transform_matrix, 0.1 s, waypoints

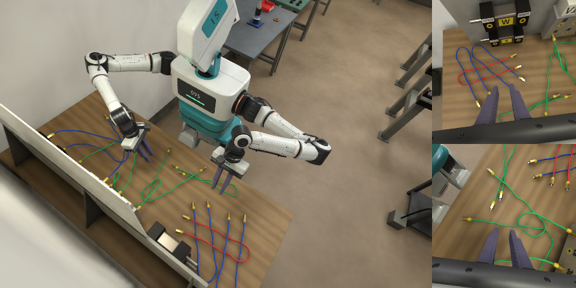R 412 -60 134, -10 30 -95, 95 32 0, 26. L 400 301 240, 36 0 -93, 0 -100 0, 26. Base. Camera 767 444 1095, -51 -26 -82, -56 83 9
right matrix: -0.302 0.948 -0.099 0.412 0.899 0.317 0.302 -0.060 0.317 0.002 -0.948 0.134; gripper: 0.026
left matrix: 0.932 0.001 0.361 0.400 0.001 -1.000 0.000 0.301 0.361 0.001 -0.932 0.240; gripper: 0.026
base: 0.000 0.000 0.000

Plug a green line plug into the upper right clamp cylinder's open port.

right matrix: -0.459 0.875 -0.152 0.399 0.830 0.483 0.278 -0.060 0.317 0.002 -0.949 0.128
left matrix: 0.933 -0.005 0.361 0.399 -0.005 -1.000 0.001 0.301 0.361 -0.003 -0.933 0.240
